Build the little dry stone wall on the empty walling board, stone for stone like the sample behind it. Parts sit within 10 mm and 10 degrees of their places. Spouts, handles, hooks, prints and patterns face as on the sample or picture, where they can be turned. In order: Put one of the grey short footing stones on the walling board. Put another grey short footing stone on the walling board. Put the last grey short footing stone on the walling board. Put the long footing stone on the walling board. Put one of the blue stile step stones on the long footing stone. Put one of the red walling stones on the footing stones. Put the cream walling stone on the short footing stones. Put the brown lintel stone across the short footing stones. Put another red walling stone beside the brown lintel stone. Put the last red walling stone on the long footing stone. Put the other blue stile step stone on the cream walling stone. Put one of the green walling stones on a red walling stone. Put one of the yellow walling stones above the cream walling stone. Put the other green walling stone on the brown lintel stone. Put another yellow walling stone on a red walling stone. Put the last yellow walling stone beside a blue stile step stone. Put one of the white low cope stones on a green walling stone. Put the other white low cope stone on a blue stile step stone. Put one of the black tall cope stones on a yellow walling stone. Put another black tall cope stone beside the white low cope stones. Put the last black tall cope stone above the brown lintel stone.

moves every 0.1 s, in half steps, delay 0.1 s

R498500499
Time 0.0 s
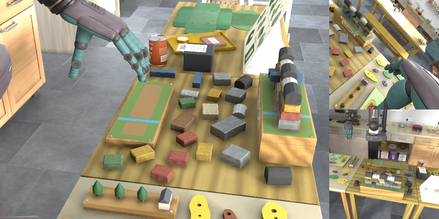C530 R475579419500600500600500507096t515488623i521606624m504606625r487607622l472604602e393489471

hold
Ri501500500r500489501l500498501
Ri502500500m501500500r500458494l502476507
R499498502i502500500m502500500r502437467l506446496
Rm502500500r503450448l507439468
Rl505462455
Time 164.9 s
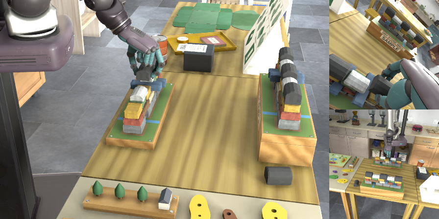C530 R486624517501600500598499482032t516522624i524569625m506570625r490542556l478542551e423492512

hold
hold
hold
R500510500
R500522503500502503500e526516467
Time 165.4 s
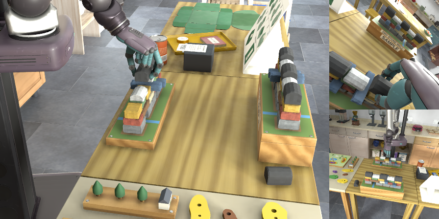C530 R486624517501600500598499482032t516522624i524569625m506570625r490542556l478542551e423493511

R500534503
R499536502
R497530500e529532441
R498522499
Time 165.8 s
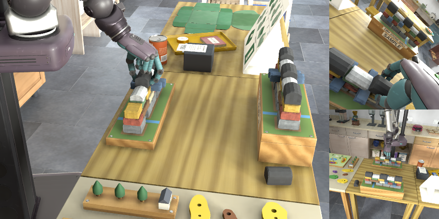C530 R486630517499600500598501481032t516522624i524569625m506570625r490542556l478542551e429497503

R498512499
R498506499
hold
R499502502
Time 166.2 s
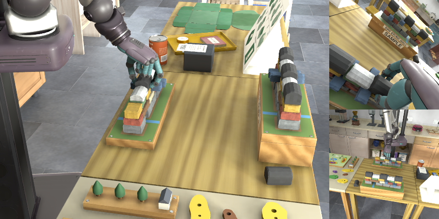C530 R486631517500600500598500481032t516522624i524569625m506569625r490542556l478542551e430499499

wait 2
Rt501516496i499492498m500492497
Rt500501500i500500501m500499500e495504490
R499500502t500498500i500502500m500502500
R499496502t500497500i500504500m500504500e488504487
R497484500t500491500i500510500m500511500r500499502l500499501e476492501
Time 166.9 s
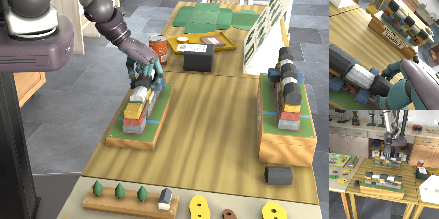C530 R486631517499600500598501481037t515519624i524572626m506572625r490542556l478542551e429500498

R500468497t500485500i500516500m500516500r500497503l501498505e460480519
R507446488501506498500t500489500i500512500m500512500r500499506l500499504e439464553
R519430474503514497500t500495500m500505500r500499504l501498504e432456584
R540428450505526497500r500500503l500499504
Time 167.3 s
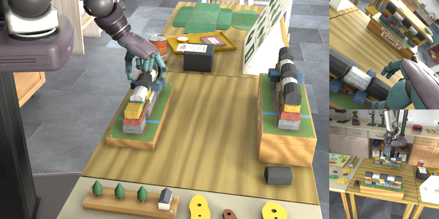C530 R487625516500600501598500479064t515506624i524586626m506586625r490540561l478540555e421495504

R559436427508538496500t500501500r500500502l501499504
R575456409510544495500r500500502
R584474398511548493500r500500502
R585494393509550492500r500500502l500500501
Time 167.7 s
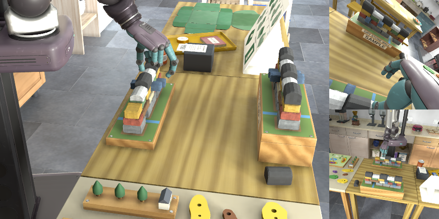C530 R498616503503600505591500458064t515507624i524586626m506586625r490540564l479539559e421492514

R586508392508550494500r500500502
R586520395508550494500
R586526395510550495500e587540456
R586532398510550495500
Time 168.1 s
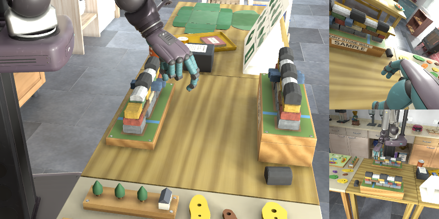C530 R512619487508599509576500435064t515507624i524586626m506586625r490540566l479539560e434497507

R586534398508550494500
R587536403508550494500
R588538404508550494500
R589540407508550494500
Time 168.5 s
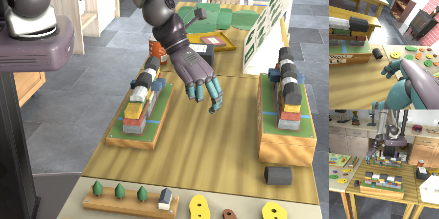C530 R527625471514598512555502416064t515507624i524586626m506586625r490540566l479539560e447506499

R590542409508550494500
R592544413508550494500
R593546414509550492500
R597546419511550493500
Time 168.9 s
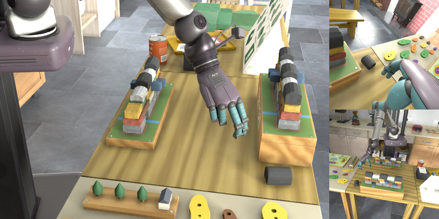C530 R542632456520597512530505405064t515507624i524586626m506586625r490540566l479539560e459520491

R599546423509550492500
R594540435508544494500
R584534447507536495500
R567524465503526497500
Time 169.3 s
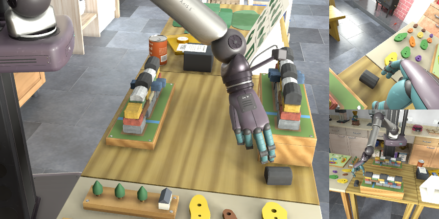C530 R558639445526596511506510401064t515507624i524586626m506586625r490540566l479539560e470537486

R548516477501516498500
R527508489
hold
hold
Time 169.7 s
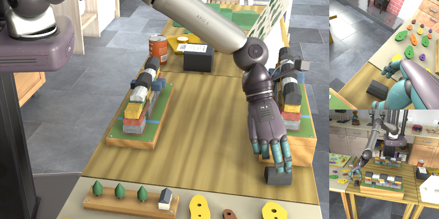C530 R564641442527596510499511401064t515507624i524586626m506586625r490540566l479539560e474545486

hold
hold
R499498502
hold
R499498504
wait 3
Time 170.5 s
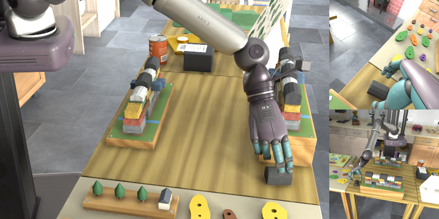C530 R565641442527596510499511401064t515507624i524586626m506586625r490540566l479539560e475545487

hold
R498514499500502497500t500505500i500496500m500495500
R497532497e506524492
R497550497t500505500i500496500m500495500
R497554497t500504500i500495500m500495500
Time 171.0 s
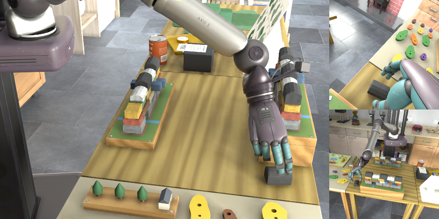C530 R565644442528595510498511401056t515511624i524583626m506581625r490540566l479539560e475548486

R498546499t500504500i500495500m500495500
R498534499t500504500i500495500m500495500
R497520500t500504500i500495500m500495500
R497508500t500504500i500494500m500495500
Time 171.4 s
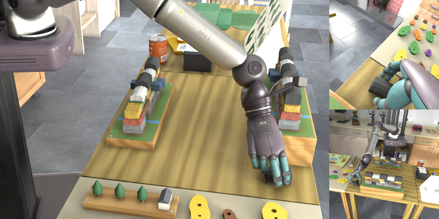C530 R565652441528595510498511401045t515516624i524577626m506575625r490540566l479539560e477552486

Rt499504500i500494500m500495500
Rt499504500i500494500m501500500
Rt500504500i500494500m500501500
Rt500501500i500498500m500499500
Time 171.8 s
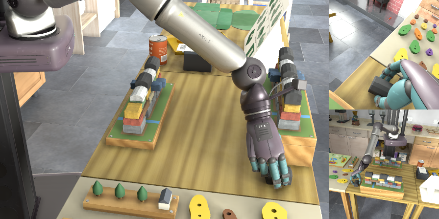C530 R565653441528595510498511401037t515520625i524571626m506572625r490540566l479539560e477552486

R496492502t501513497i499493498m500492498r500500499l500500499
R495480503t502525493i498488496m500487496r500500497l501500497
R482468509500496500500t503531490i498484495m499485495
R462456520498490499500r500500497l501501497
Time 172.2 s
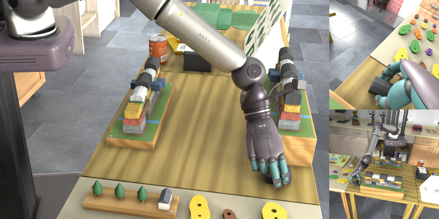C530 R564652442528595510498511401033t515522624i524569625m507570625r490540564l479539558e476550486

R439452532500478500500t504530490i498483495m499484494r500500497l501500497
R423452542500466500500l500500498e439400495
R413452547500458500500r500500497l500500498e429400495
R408454550500452500500e424404496
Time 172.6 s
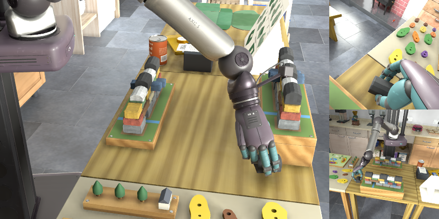C530 R555645446527595513510510401032t515522624i524569625m506570625r490540560l479539555e468535486

R405456553500450500500r500501497l500501498e423410501
R404460555500450500500e424418504
R402462554502452501500e422426505
R404462555502452501500r499501499l500501499e421432504
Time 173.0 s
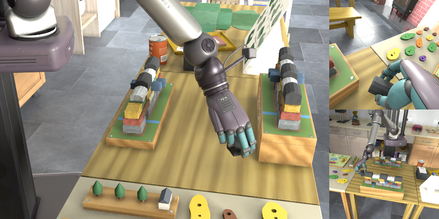C530 R540638455523595519537510407032t515522624i524569625m506570625r490541558l479540553e456521486

R405462553502452501500e418440501
R405464553500450500500e409448494
R405466553500450500500r500501499l500501499e394462476
R402468554500450500500e371480454
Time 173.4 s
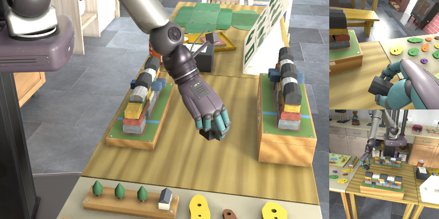C530 R525632463516596525560511421032t515522624i524569625m506570625r490541557l478541552e442512486

R404470555500450500500e351500435
R404470555501450498500
R404470555501450498500
R404470555501450498500
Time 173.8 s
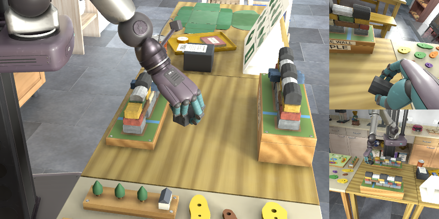C530 R509628472509596528579511440032t515522624i524569625m506570625r490542556l478542551e418512476

R404472555501450498500
R405474556500450500500
R412478551503454500500e366556479
R423482548503460500500e421504517
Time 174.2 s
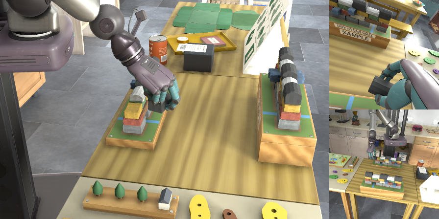C530 R494624480501596529592510463032t515522624i524569625m506570625r490542556l478542551e393522469

R435488540503468500500e471458546
R450494531500478500500e504438558
R462498523e511444552
R477498512500494500500e510466532
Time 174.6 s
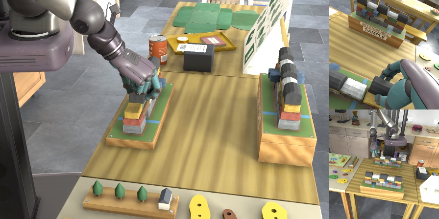C530 R483623487496595530597511480032t515522624i524569625m506570625r490542556l478542551e390514477

R488498505e507484516
hold
hold
hold
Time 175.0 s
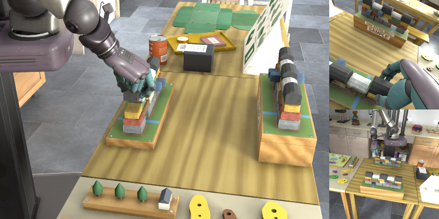C530 R481623488495595530598511481032t515522624i524569625m506570625r490542556l478542551e391512479

R500500500
R499510502
R497524500
R497534500
R499538502
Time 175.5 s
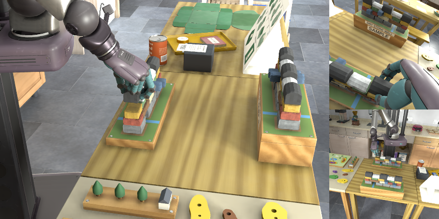C530 R481625487495595530598511481032t515522624i524569625m506570625r490542556l478542551e392513477

R499532502
R499524504
R500514503
hold
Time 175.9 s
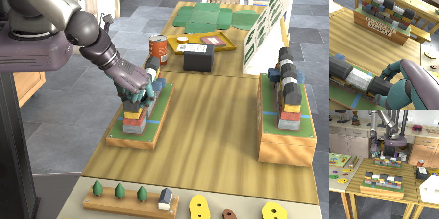C530 R481630488495595530598511481032t515522624i524569625m506570625r490542556l478542551e395515474

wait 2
Rt502524494i498487497m500489497r500501500
R499500502t500508499i499496499m500496499
R499498502t500499500i500501500m500501500r500499500
R499496502t500497500i500503500m500503500r500499500
R499488502t500496500i500505500m500505500
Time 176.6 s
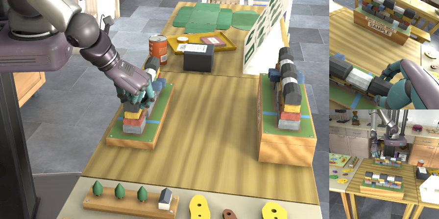C530 R481630488495595530598511481036t515520624i524570625m506571625r490542556l478542551e395515474

R499476502t500485500i500518500m500517500r500500503l500498504
R499456502t500482500i500521500m500520500r500499503l500499503
R499440502t500486500i500515500m500515500r500499507l501498505e483462548
R499426502499500502500t500494500l500500503e501436577
